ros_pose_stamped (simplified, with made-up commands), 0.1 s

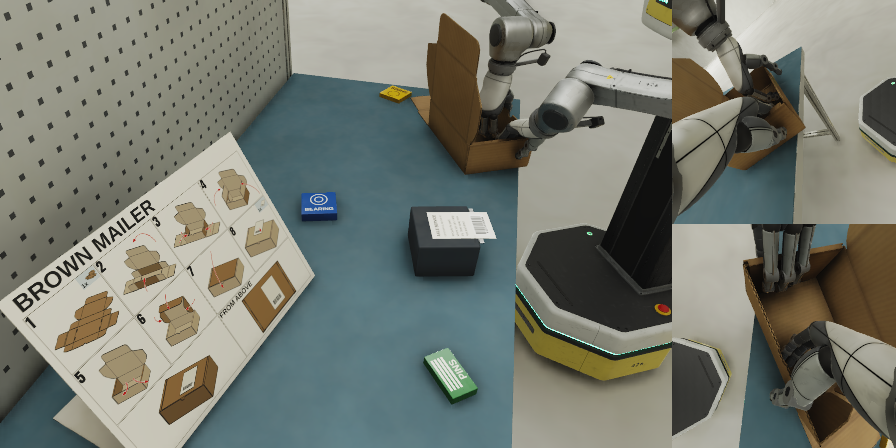R 510 -34 884, -47 -29 -83, 71 43 -56, 46, tips 14 20 134, 25 81 136, 7 82 136, -11 82 131. L 559 154 882, 1 -2 -100, 5 100 -2, 4, tips 25 -80 121, 29 -101 132, 6 -100 141, -17 -99 134. Base. Camera 1214 1033 1540, -19 -75 -63, -97 24 0
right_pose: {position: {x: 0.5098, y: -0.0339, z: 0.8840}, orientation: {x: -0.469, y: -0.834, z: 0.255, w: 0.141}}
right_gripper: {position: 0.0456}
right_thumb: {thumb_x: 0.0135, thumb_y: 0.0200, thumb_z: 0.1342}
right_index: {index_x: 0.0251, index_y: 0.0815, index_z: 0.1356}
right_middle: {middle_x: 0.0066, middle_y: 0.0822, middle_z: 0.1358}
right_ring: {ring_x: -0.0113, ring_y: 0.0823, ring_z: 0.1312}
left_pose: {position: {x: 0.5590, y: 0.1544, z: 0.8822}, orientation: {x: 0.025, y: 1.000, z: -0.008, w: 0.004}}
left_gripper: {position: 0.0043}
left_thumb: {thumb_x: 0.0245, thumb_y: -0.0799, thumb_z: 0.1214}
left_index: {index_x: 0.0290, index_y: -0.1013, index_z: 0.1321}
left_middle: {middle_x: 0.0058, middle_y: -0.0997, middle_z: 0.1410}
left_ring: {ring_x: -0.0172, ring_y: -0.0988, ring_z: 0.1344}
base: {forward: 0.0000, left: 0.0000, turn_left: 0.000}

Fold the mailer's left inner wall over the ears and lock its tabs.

right_pose: {position: {x: 0.5093, y: -0.0347, z: 0.8748}, orientation: {x: -0.466, y: -0.832, z: 0.262, w: 0.148}}
right_gripper: {position: 0.0627}
right_thumb: {thumb_x: 0.0135, thumb_y: 0.0208, thumb_z: 0.1343}
right_index: {index_x: 0.0290, index_y: 0.1047, index_z: 0.1354}
right_middle: {middle_x: 0.0074, middle_y: 0.0932, middle_z: 0.1378}
right_ring: {ring_x: -0.0113, ring_y: 0.0822, ring_z: 0.1313}
left_pose: {position: {x: 0.5603, y: 0.1558, z: 0.8729}, orientation: {x: 0.022, y: 1.000, z: 0.002, w: 0.001}}
left_gripper: {position: 0.0000}
left_thumb: {thumb_x: 0.0275, thumb_y: -0.0918, thumb_z: 0.1120}
left_index: {index_x: 0.0286, index_y: -0.0942, index_z: 0.1330}
left_middle: {middle_x: 0.0056, middle_y: -0.0935, middle_z: 0.1412}
left_ring: {ring_x: -0.0166, ring_y: -0.0925, ring_z: 0.1350}
base: {forward: 0.0000, left: -0.0001, turn_left: 0.000}
